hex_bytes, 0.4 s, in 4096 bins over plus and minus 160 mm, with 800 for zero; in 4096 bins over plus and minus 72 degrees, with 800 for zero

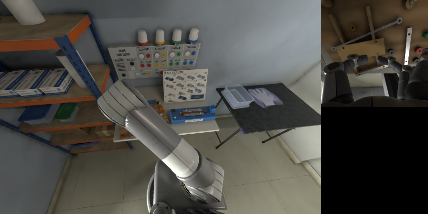R -181 773 479, 4 100 1, 100 -4 8, 22, tips 0 -28 158, 30 125 157, 0 17 160, -30 122 160. Base. Camera 1683, 0 79 61, 100 0 0

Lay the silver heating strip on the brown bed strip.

8E37E381E7FC7E7A2FE9D800854807800800800800800800800800800800800800
